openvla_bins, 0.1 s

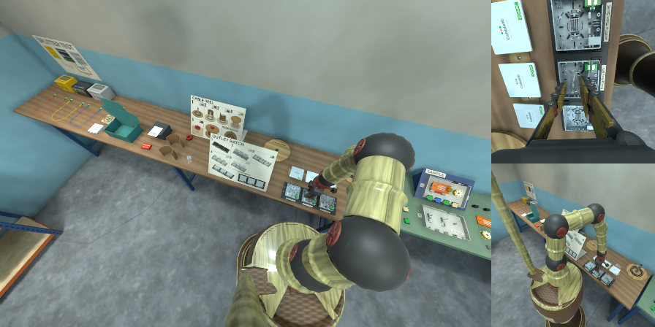R 403 188 1036, 3 43 90, -34 85 -39, 30. Base. Camera 1884, 0 -50 -87

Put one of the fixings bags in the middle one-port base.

128 128 128 128 128 128 80 128 128 128
